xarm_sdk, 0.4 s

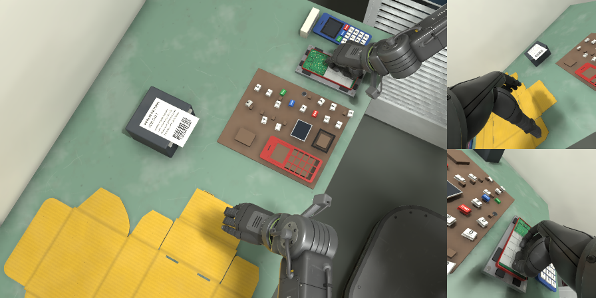R 496 -260 821, 6 -2 -100, 99 -9 6, 4, tips 14 27 90, 16 49 92, 5 38 55, -8 35 49, -18 34 44. L 484 176 1011, 0 0 -100, -100 0 0, 81, tips 13 10 103, 18 -89 104, 3 -90 105, -11 -90 102, -24 -88 86. Camera 378 309 2010, 22 -22 -95, -88 -48 -9
right.set_servo_cartesian([496.1, -259.9, 820.7, 176.6, 0.8, 85.0])
right.set_gripper_position(43)
right.move_thumb(14.3, 26.8, 90.5)
right.move_index(15.7, 49.2, 91.8)
right.move_middle(5.2, 37.6, 54.9)
right.move_ring(-8.1, 35.1, 48.7)
right.move_little(-18.3, 34.2, 44.1)
left.set_servo_cartesian([484.3, 175.9, 1011.3, 179.8, 0.0, -89.9])
left.set_gripper_position(850)
left.move_thumb(12.7, 10.4, 103.3)
left.move_index(17.7, -89.1, 104.2)
left.move_middle(3.3, -89.6, 105.2)
left.move_ring(-10.5, -90.1, 102.1)
left.move_little(-23.7, -87.9, 85.7)

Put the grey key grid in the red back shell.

right.set_servo_cartesian([492.1, -259.1, 819.8, 176.9, -1.7, 85.0])
right.set_gripper_position(0)
right.move_thumb(15.5, 30.6, 89.2)
right.move_index(16.2, 45.6, 90.1)
right.move_middle(5.2, 37.7, 54.8)
right.move_ring(-8.1, 35.2, 48.7)
right.move_little(-17.9, 34.2, 44.8)
left.set_servo_cartesian([484.0, 175.9, 1011.5, 179.8, 0.0, -89.9])
